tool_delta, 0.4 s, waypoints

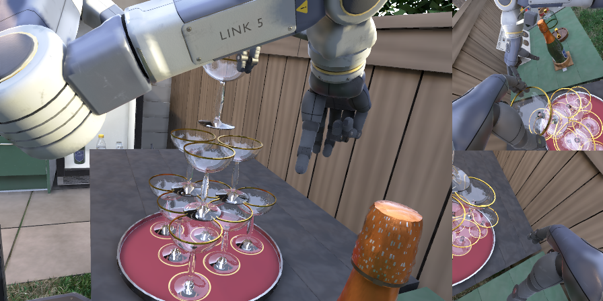R 144 126 433, 0 100 0, 49 0 87, 96, tips 15 -12 123, 24 106 124, 6 106 125, -10 40 66, -22 39 59. L 0 14 591, 0 100 0, -67 0 74, 83, tips 15 1 124, 24 -97 125, 6 -96 125, -10 -42 56, -22 -41 51. Base. Camera 1141, 4 30 95, 99 -13 0

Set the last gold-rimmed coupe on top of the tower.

R501501500500500499500t500500500i500500500m500500500r500500500l500500499 L504497500501500500485t500485501i499509501m500509500r501500500l501500501 B500500500
